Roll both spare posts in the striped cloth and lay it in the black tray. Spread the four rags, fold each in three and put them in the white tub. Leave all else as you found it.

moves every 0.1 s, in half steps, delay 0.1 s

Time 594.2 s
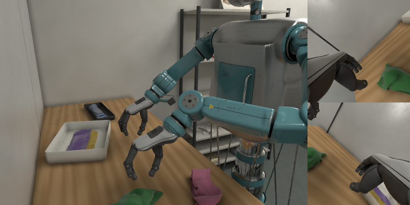C517 R476589456483598494407482468036t515521624i521572625m504572625e510559539 L488589388483598494593518532035t515478624i521428625m504428625e585548366

R503500522492494496500 L543530556500514498500
R505500524492494494500 L545532558500514498500t500499500
R505500526492492494500 L545536560502516498500i500501500m500501500
R505500528492492494500 L543538560502518498500t501500500i500499500
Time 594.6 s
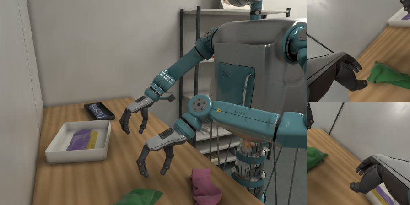C517 R477589460487598488408484465036t515521624i521572625m504572625e511559546 L497595400484599495596517523035t515478624i521428625m504428625e589552366

R506500530490492495500 L541538558502518498500t501496500i500502500m500502500
R506500532490492493500 L539540556500518496500t500501500i500499500m500501500e512514505
R506500532490492493500 L533540550500520496500t500497500i500503500m500501500
R506500534490490493500 L526542543500520496500t500501500i500499500
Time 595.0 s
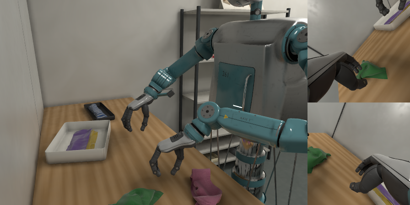C517 R479589465492598481409485461036t515521624i521572625m504572625e513558556 L505603410485599498598515512032t516476624i521429625m504429625e593556367

R506500534488490493500 L520544535502520498500i500501500
R506500536488490493500 L513542525502520498500
R506502538487492491500 L505544516502518498500i500501500
R504502538487492489500 L497544510500514498500t500499500i500501500
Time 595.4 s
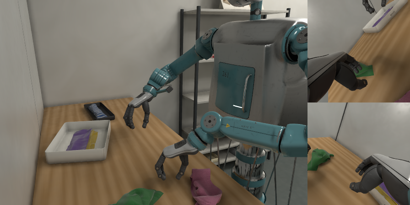C517 R480589473499596472412486455036t515521624i521572625m504572625e516555568 L509612418487599500599513496032t515477624i521429625m504430625e595558369

R504502540485490489500 L492544504500510498500t500497500i500502500m500501500
R504502540485490487500 L490542501500508498500t500499500i500501500
R506502534485492487500 L490536499500508498500t500498500i500502500m500502500
R503500528487494489500 L488530501500506498500t500501500i500500501m500501500
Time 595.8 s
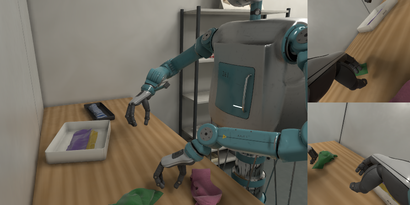C517 R482589480510592462414489451036t515521624i521572625m504572625e519549580 L508622419489599501599511489029t516475624i521431625m504431625e593560371

R503500522489494491500 L488524501i500500501m500499500
R503500518492496492500 L488522501i500499500m500499500
R505502514494496494500 L488518503i500500499
R503502510496496496500 L488514501
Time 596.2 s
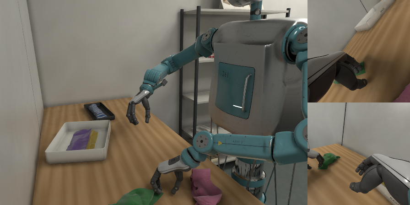C517 R483589484516588456415491449036t515521624i521572625m504572625e522544586 L505627419490599501599510487030t515476624i521431626m504430625e591561373

R502500508496496496500 L488510501
R500498504496498496500 L488506503
R500500502 L494504500
R500500500498500498500
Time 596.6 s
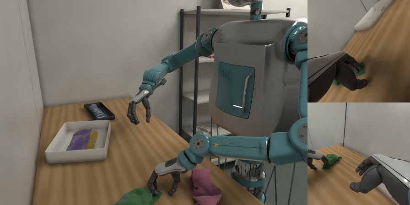C517 R484589486520587454416491447036t515521624i521572625m504572625e522542588 L503628420490599501599510487031t515477624i521431625m504430625e589562375

Lt500498500
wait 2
L498504498t500499500
Lt500494499i500503499m500502499
L496504500t501487497i500508498m500505498
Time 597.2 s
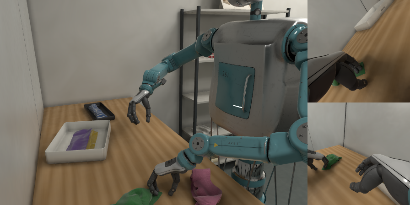C517 R484589486520586453416491447036t515521624i521572625m504572625e523542588 L503628420490599501599510486031t515477624i521431625m504430625e589562375

R498500500 Lt501485496i500509498
L496502500t502482495i500511498m500506499
L496500500t501487496i500508498m500505499
L496498500t499510504i500494503m500498502
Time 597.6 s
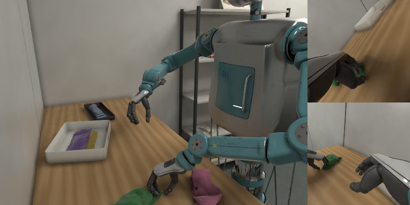C517 R483589486520586453416491447036t515521624i521572625m504572625e522542588 L502629420490599501599510487009t516462621i521440623m504436623e588563375

L496498500t498513505i500493503m500498502
Lt499507503i500498501m500499501
L496500500t499502501i500501500m500501500
Li500500501m500500501
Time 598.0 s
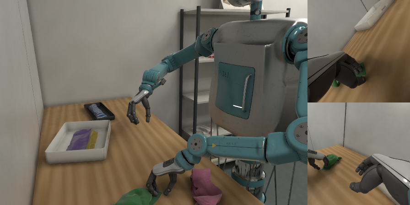C517 R483589486520586453416491447036t515521624i521572625m504572625e522542588 L501628420490599501599510487016t515468624i521437625m504435625e588562375

L496500500t500494499i500502500m500501500e492494498
L496500500t501486496i500508497m500505498
L496500500t502484495i499511496m500506498
L498500502t502483493i499512495m500507497
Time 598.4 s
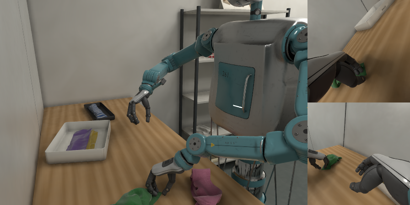C517 R483589486520586453416491447036t515521624i521572625m504572625e522542588 L500628420490599501599510487008t515462623i521441624m504437625e587562375

L496500500t499509504i500495503m500499502
L496498500t499507504i501497503m500501502
L496498500i501499502m500501502
Lt500498501i500504500m500504500
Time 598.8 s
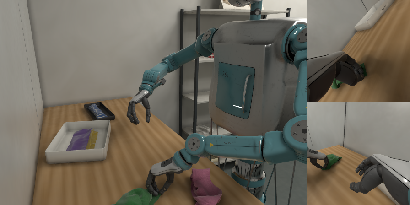C517 R483589486520586453416491447036t515521624i521572625m504572625e522542588 L500628420490599501599510487004t515460623i521442625m504441625e586562376

L496498500t500496500i500506500m500505500
Lt500495500i500505500m500505500
Lt500495500i500505500m500505500
Lt500495500i500506499m500505500
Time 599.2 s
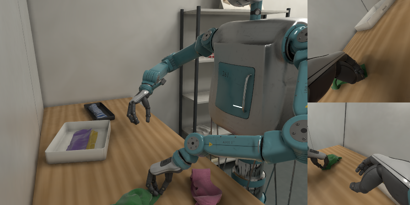C517 R484589486520586453416491447036t515521624i521572625m504572625e522542588 L499628420490599501599510487000t515459624i521447626m504446625e586562376

Lt500495500i500506498m500505500
Li500504499m500501500
Lt501490496i499508497m500503498
Lt502479492i498515494m501507496
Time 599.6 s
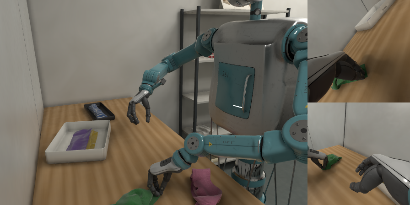C517 R483589486520586453416491447036t515521624i521572625m504572625e522542588 L499628420490599501599510487000t514458626i522449626m504450626e586562376

L500500502t504471487i497521490m501510495
Lm501510495
Lt504473488
hold
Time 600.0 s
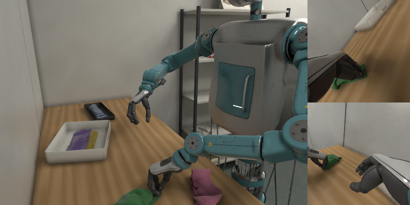C517 R483589486520586453416491447036t515521624i521572625m504572625e522542588 L499628420490599501599510487000t513453624i522453625m504451625e585562376

hold
Li497518491
hold
hold
Lm501511494
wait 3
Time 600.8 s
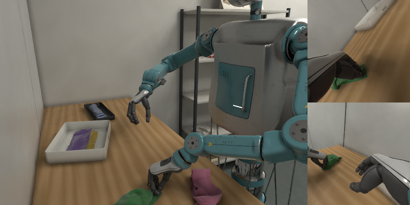C517 R483589486520586453416491447036t515521624i521572625m504572625e522542588 L499628420490599501599510487000t515453624i523452625m508450626e585562376

Lt503474488
hold
Lt501502500i499500500m496500499
Lt501505500i499497501m496499500
Lt504478490i497516493m497510496
Lt505473487i497520490m500512494
Lt505473488
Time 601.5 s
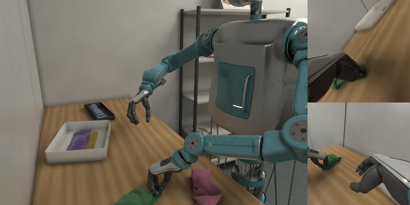C517 R483589486520586453416491447036t515521624i521572625m504572625e522542588 L499628420490599501599510487000t514455624i522450626m504449626e585562376

Lt507474489i499518491
Lt507475489
hold
hold
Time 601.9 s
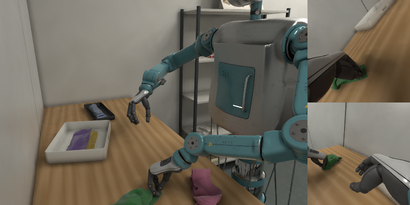C517 R483589486520586453416491447036t515521624i521572625m504572625e522542588 L499628420490599501599510487000t512451623i521453625m502451626e585562376

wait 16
L502492500500502498500
L504484500t505482492i498513494m503508496
L504480500500502496500t504497498i499502498m502501498
L502480500500502496500t503503500i500499500m502500499
L500480500500502496500t503510501i500491502m501495500
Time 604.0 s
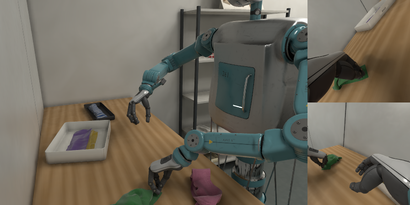C517 R484589486520586453416491447036t515521624i521572625m504572625e522542588 L500625420491600501599509486000t512452624i522452625m503450626e585560375

L498482498500502496500t502507501i500496501m501498500
L494482500500502496500t502511501i501489502m500492501
L490484499498502494500t501504500i500499499m500498499
L486486499498502494500t500507500i500494499m500494499
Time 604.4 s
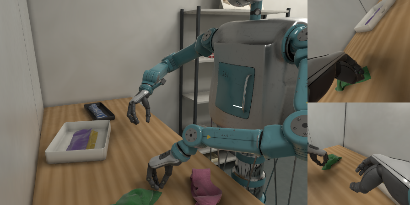C517 R483589486520586453416491447036t515521624i521572625m504572625e522542588 L500622420494600501599506484000t514459624i522446626m504446626e584558373

L484488499500504494500t501501500i499500499m500500499
L484490499t501506500i499494500m500494500
L484492499500502496500t501502500i499498500m500498500
L488498501500502496500t500508500i500493500m500492500
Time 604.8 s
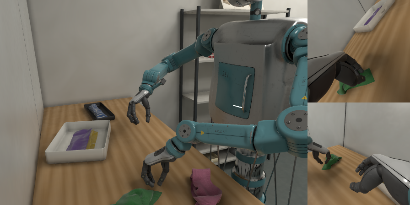C517 R483589486520586453416491447036t515521624i521572625m504572625e522542588 L497619420498600501598502482009t515465624i521441625m504441625e580555373

L490502501t500502500i500498500m500498500
L494510500500500498500t500507500i500493500m500493500
L496518498t500505500
L496526500
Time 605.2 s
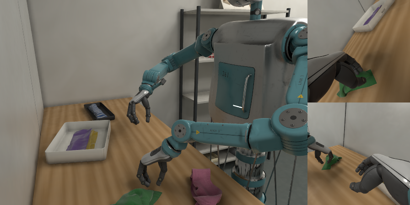C517 R483589486520586453416491447036t515521624i521572625m504572625e522542588 L494619420500600500598500481020t515470624i521436625m504436625e577555375

L496528500t500502500i500499500m500499500
L498528500t500502500i500499500m500499500
L500526500t500501500
L500516502
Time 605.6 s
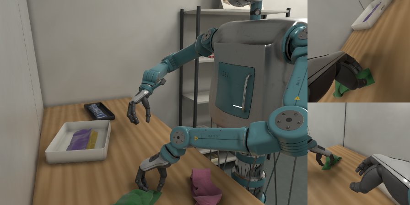C517 R483589486520586453416491447036t515521624i521572625m504572625e522542588 L494625420500600500598500481028t515475624i521432625m504432625e577557377

hold
hold
Lt500498500i500502500m500502500
Lt501496500i500503500
Lt500498500i500502500
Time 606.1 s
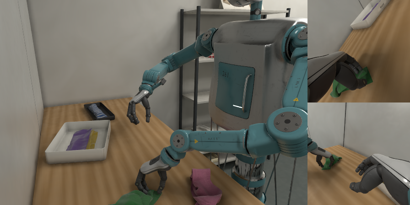C517 R484589486520586453416491447036t515521624i521572625m504572625e522542588 L494627420500600500598500481028t515475624i521432625m504432625e577558378

Lt500498500i500502500
Lt501492498i500506498m501504499
Lt500499500i500501500m500501500
Lt500495499i500504499m500502499
Lt499502501i500499501m500501500
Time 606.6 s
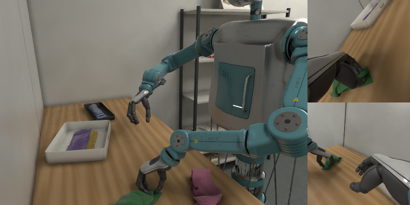C517 R483589486520586453416491447036t515521624i521572625m504572625e522542588 L494627420500600500598500481018t515469623i521437625m504435625e577558378

Lt500498500i500501500
Lt501491497i500505498m500504499
Lt500501500i501500500m500499500
Lt500496499i500503499m500501499
Lt499505502i500497502m500500501
Lt500501501i500499501m500500501
Lt501493498i500504499m500503500
Lt500500501i500502500m500503500
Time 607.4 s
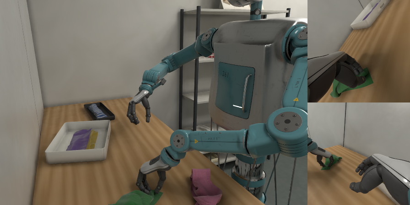C517 R483589486520586453416491447036t515521624i521572625m504572625e522542588 L494627420500600500598500481015t515467624i521438625m504437625e577558378

Lt500495499i500504499m500502499
Lt499504502i500498501m500501501
Lt500498500i500501500m500501500
Lt500502501i500500501
Lt500498500i500501500
Lt501493498i500505499m500503499
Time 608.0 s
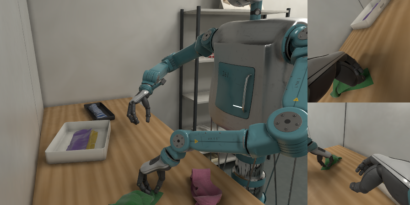C517 R483589486520586453416491447036t515521624i521572625m504572625e522542588 L494627420500600500598500481009t515464624i521441625m504440625e577558378

Lt500498500i500503500m500504500
Lt500497499i500502499m500501500
Lt499503501i500500501m500500501
Lt499500500i500501500
Lt500495498i500504499m500502499
Lt501489496i499508497m500505498
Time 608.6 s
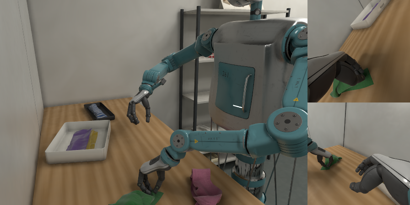C517 R483589486520586453416491447036t515521624i521572625m504572625e522542588 L494627420500600500598500481004t515462624i521444625m504442625e577558378

Lt501488496i499507497
Lt502484494i499511496m500506498
Lt503483492i499512494
Lt503483492i499513494m501504498
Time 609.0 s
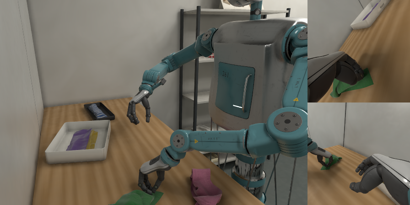C517 R483589486520586453416491447036t515521624i521572625m504572625e522542588 L494627420500600500598500481000t515456622i521447624m504446624e577558378

Li499514493m501504498
Lt504484493i500514494
hold
Li499514494
hold
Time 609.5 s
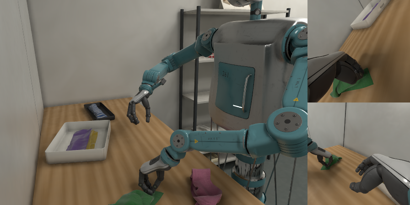C517 R483589486520586453416491447036t515521624i521572625m504572625e522542588 L494627420500600500598500481000t515453621i523447624m505448623e577558378

L498500500t503484492
L494500502
L490498507
L488498509
L486498509m500504498
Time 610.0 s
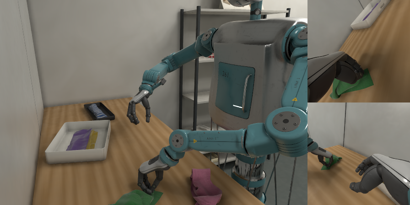C517 R483589486520586453416491447036t515521624i521572625m504572625e522542588 L493627421500600500598500481000t515453621i522447624m505448623e576558379

L486500509
L484500509t500507503i499500501m499498502
L484500509t500504503i499502501m499501502
L485500511i499504501
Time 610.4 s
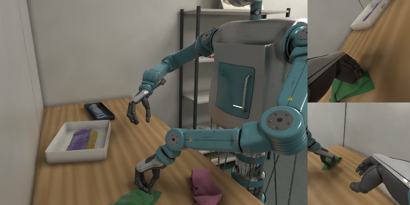C517 R483589486520586453416491447036t515521624i521572625m504572625e522542588 L490626422500600500598500481000t515453622i522447625m504448623e573558381

L487500511t501500501m500501500
L487500511t502490497i499509497m501503499
L488500509t501496499i500504499m501501500e486494509
L492500504m500501500
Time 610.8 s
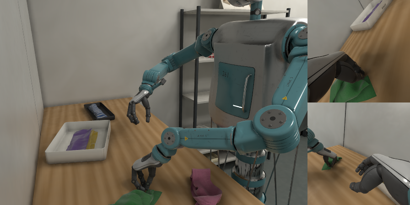C517 R484589486520586453416491447036t515521624i521572625m504572625e522542588 L487626425500600500598500481000t514458624i521450626m504449625e570558384

hold
hold
L500500500
Lt501497499i500502499
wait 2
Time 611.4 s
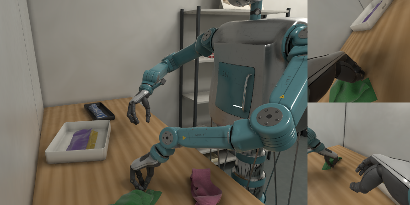C517 R483589486520586453416491447036t515521624i521572625m504572625e522542588 L486626425500600500598500481000t514458624i521449626m504449625e569557384

Lt501497499i500499500m500501500
Li500499500
Lt501497499
hold
hold
hold
hold
Li500498500
Lt501497499
hold
hold
Li501499500
hold
Li501498500
hold
Li500498500
hold
hold
hold
hold
hold
hold
hold
hold
hold
Lt500498499
hold
hold
Lt501496499m500501500
hold
hold
Lt501497499
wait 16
Li501498500
hold
Lt500497499
hold
hold
Li500498500
hold
Li500498500
Lt501497499
hold
hold
hold
Lt501496499
hold
hold
hold
Lt501497499
hold
hold
hold
hold
L500492500500494500500i501498500
L502482500500490500500t500498499i501497500m500500499
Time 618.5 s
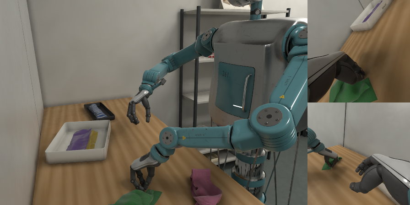C517 R483589486520586453416491447036t515521624i521572625m504572625e522542588 L486626425500600500598500481000t513459624i522451625m504450625e569557384

L504478498500486500500t500503500i501492502m500496500
L504478496500484500500i501493501m500497500
L504480496498484500500t500508500i500489500m500491500
L504482496498482500500t501502500i500493500m500497500
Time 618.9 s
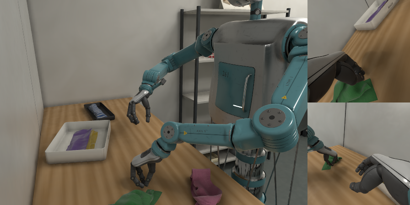C517 R484589486520586453416491447036t515521624i521572625m504572625e522542588 L487622425500600501600500491000t513461624i522449626m504448625e570557383

L506488494500478500500t501506500i500488500m500493500
L510496491500476500500t501502500i500496500m500497500
L515500489500476500500t501507500i499493499m500492500
L517500487500474500500t501503500i499499499m500497500
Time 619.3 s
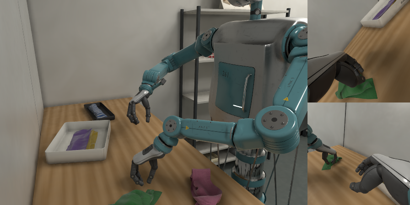C517 R483589486520586453416491447036t515521624i521572625m504572625e522542588 L487620424500600500600500503011t514466624i522439626m504442625e572559384

L519500487500472500500t500507500i499493499m500493500
L519502487500472500500t500503500i500497500m500497500
L515500489500474500500t500507500i500493500m500492500
L511502489500476500500t501503500i500498500m500497500
